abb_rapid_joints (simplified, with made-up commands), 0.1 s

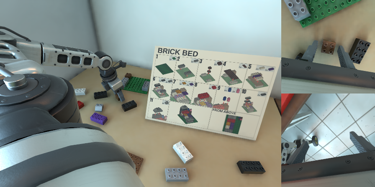R joints 91 1 81 87 89 99 92, 379 -530 184, 0 0 -100, 0 -100 0, 110. L joints 84 105 -108 102 87 -52 -2, 301 549 20, 24 1 -97, 2 -100 0, 53. Torso joints 347. Base. Head 54 40. Camera 89 69 469, 44 62 -65, 81 -58 0
T_ROB_R: MoveAbsJ [91.1,0.9,81.3,86.7,89.4,98.7,92.2], v10, fine, tool0;
T_ROB_R: g_MoveTo 110.0;
T_ROB_L: MoveAbsJ [83.8,105.3,-108.2,101.9,86.9,-52.2,-2.2], v10, fine, tool0;
T_ROB_L: g_MoveTo 53.4;
Set_torso [346.7];
Set_base [0.0,0.0,0.0];
Set_head [54.5,40.4];

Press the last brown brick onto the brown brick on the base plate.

T_ROB_L: MoveAbsJ [83.8,105.3,-108.2,101.8,87.1,-52.2,-2.9], v10, fine, tool0;
T_ROB_L: g_MoveTo 13.4;
